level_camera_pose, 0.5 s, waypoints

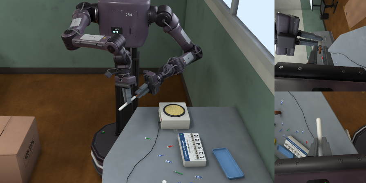R -32 839 1290, 13 94 -32, -61 33 72, 10. L 19 831 1337, -68 24 -69, 25 96 9, 14. Base. Camera 1056, 1 52 85, 100 -2 0
R492710573513594468439533572010 L505708584432524431525596509014 B500500500

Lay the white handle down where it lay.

R492710573513594468439533572000 L504708584432524431573534441014
